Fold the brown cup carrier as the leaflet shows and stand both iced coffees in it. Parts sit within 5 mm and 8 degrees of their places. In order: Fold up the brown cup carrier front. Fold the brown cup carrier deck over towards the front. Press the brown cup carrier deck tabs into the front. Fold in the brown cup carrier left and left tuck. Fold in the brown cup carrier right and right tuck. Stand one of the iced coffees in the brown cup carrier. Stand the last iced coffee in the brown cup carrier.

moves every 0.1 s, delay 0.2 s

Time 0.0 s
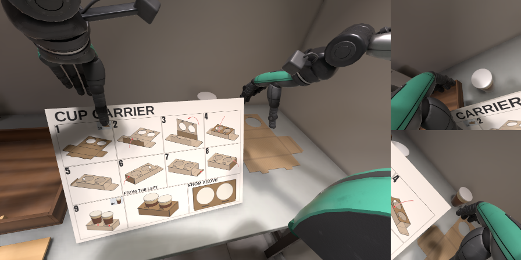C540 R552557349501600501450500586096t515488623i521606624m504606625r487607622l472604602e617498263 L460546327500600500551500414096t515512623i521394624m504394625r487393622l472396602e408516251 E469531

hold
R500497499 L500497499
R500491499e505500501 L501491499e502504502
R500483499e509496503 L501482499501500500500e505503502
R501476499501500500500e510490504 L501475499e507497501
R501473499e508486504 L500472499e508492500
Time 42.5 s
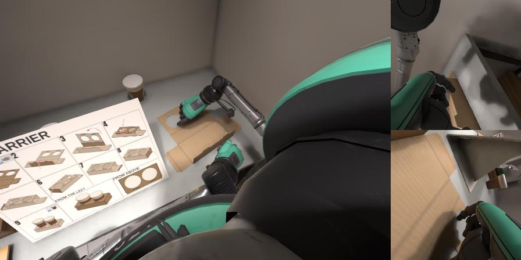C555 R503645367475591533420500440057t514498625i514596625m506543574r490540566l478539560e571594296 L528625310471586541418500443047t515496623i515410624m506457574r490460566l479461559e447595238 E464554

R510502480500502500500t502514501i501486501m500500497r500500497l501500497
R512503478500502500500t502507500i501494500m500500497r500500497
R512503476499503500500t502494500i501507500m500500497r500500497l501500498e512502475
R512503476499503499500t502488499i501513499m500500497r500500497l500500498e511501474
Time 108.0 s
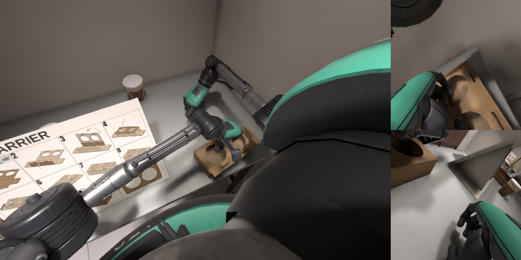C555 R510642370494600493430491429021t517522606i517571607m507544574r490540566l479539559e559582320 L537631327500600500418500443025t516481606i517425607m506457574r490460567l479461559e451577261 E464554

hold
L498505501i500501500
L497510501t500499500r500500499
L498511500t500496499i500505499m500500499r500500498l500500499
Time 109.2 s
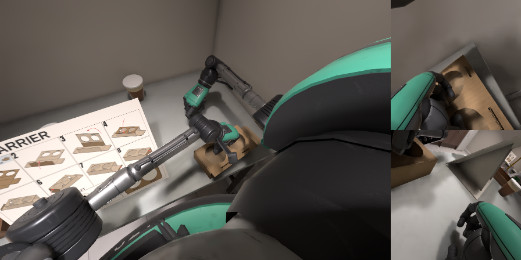C555 R510642370494600493430491429021t517522606i517571607m507544574r490540566l479539559e559582320 L536636327501600500418500443020t517478607i517429608m506457574r490460566l479461560e451578260 E464554

Li500505500
Lt500498500i500505500
Lt500498500
Lt500498500i501505500
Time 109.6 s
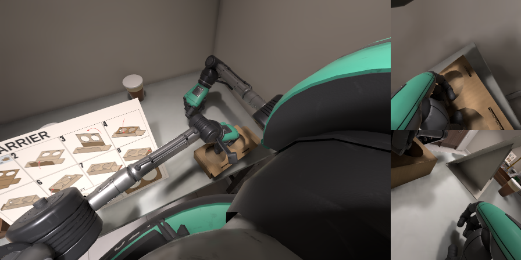C555 R510642370494600493430491429021t517522606i517571607m507544574r490540566l479539559e559582320 L536636327501600500418500443012t517473606i518436608m506457574r490460566l479461560e451578260 E464554

Lt500497500i500505500
Lt500496500i500505500
Lt500499499i500501499
Lt501495498i501505497m500500498r500500498l500500498
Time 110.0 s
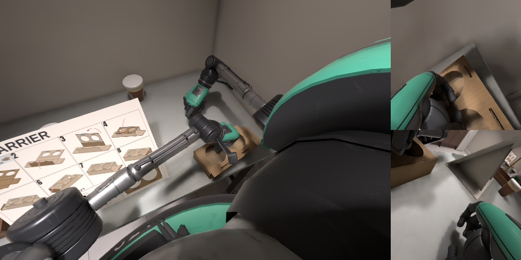C555 R510642370494600493430491429021t517522606i517571607m507544574r490540566l479539559e559582320 L536636327501600500418501443007t517470607i518440608m506457574r490460566l479461560e451578260 E464554

Lt501491496i502509495m500500497r500500497l501500497
Lt501491496i502509495m500500497
Lt500495497i501505497m500500497r500500497l501499497
Lt500499499i500503499m500500497r500500497
Li500503499m500500497
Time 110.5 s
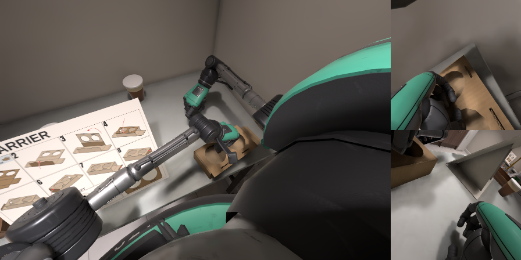C555 R510642370494600493430491429021t517522606i517571607m507544574r490540566l479539559e559582320 L536636327501600500418501443005t518468606i519440607m506457571r490460563l479461557e451578260 E464554

Lr499499499l500500499
hold
L498501500500499500500
L495500499500496500500m500500501r500500501l500500501
L491500499500493501500
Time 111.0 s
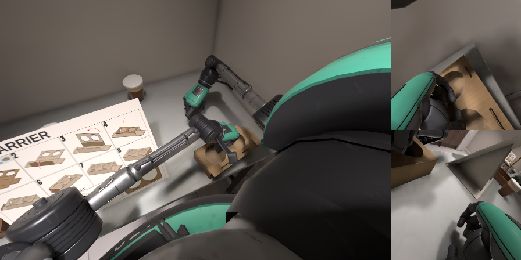C555 R510642370494600493430491429021t517522606i517571607m507544574r490540566l479539559e559582320 L536636327501600500418501443005t518468606i518440607m506457568r490459561l479460555e451578260 E464554

L489500499500491500500
L488501499500490500500
L487501499500489500500
L486501499499489501500
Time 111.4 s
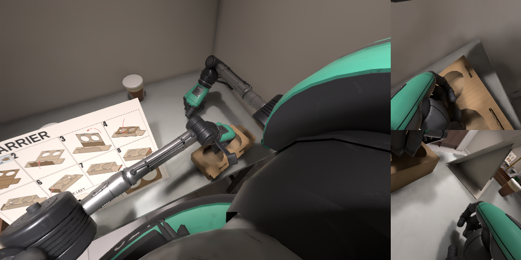C555 R510642370494600493430490429021t517522606i517571607m507544574r490540566l479539559e559582320 L532636327501600500425501434005t517468606i518440607m506457569r490459562l478460556e448580258 E464554

L485501499499488501500
L484501498500486500500
L484501498500485500500
L483501498500485501500
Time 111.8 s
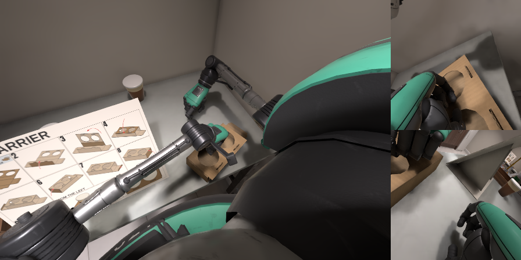C555 R510642370494600493430490429021t517522606i517571607m507544574r490540566l479539559e559582320 L526636327501600500437500422005t517469606i518440607m506457569r490459562l478460556e444583254 E464554

L483501499500486501500
L482501499500486500500
L483501499500485500500e492503494
L483501498500485501500e490498498
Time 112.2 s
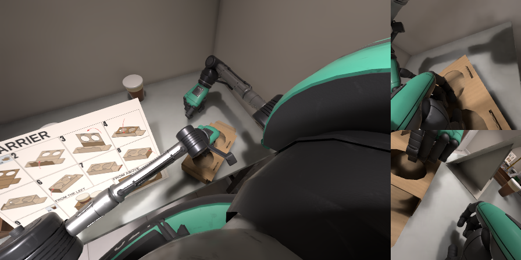C555 R510642370494600493430490429021t517522606i517571607m507544574r490540566l479539559e559582320 L519636326501600500454500411005t517469606i518440607m506457569r490459562l478460556e442586250 E464554

L484501499500486501500e491497500
L485501499499487500500e494500497
L486501499499488500500
L487501498500488500500
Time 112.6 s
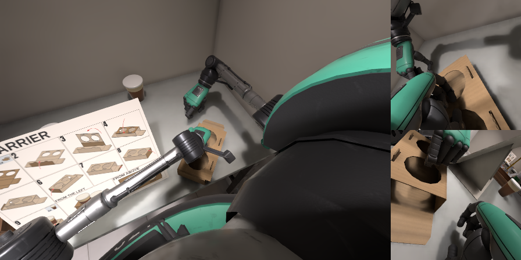C555 R510642370494600493430491429021t517522606i517571607m507544574r490540566l479539559e559582320 L513636326501600500473500404006t517469606i518440607m506457569r490459562l478460556e438586249 E464554

L488501499500489501500
L489501499500491501500
L490501499500492501500
L493501499499494500500
